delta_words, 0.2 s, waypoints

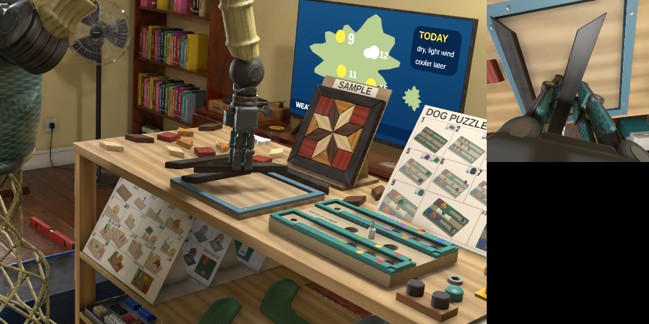R 26 494 1696, 0 100 0, 24 0 -97, 29. Base. Camera 1486, 2 28 96, 100 -7 0

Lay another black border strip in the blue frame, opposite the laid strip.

R right 44 down 2 near 29 ccw 9 close 29 B500500500
